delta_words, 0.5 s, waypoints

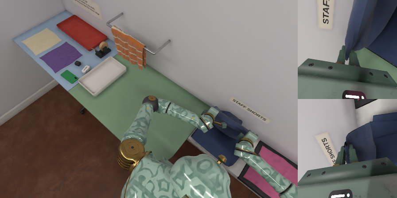R 552 961 336, 54 58 61, -39 82 -43, 12. L 386 956 476, 54 57 62, -37 82 -43, 12. Base. Camera 1129, 0 86 51, 100 1 0

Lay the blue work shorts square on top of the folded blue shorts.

R left 71 down 78 near 82 tipaway 3 tipright 3 close 5 L left 70 down 79 near 81 tipaway 4 tipright 3 close 6 B500500500
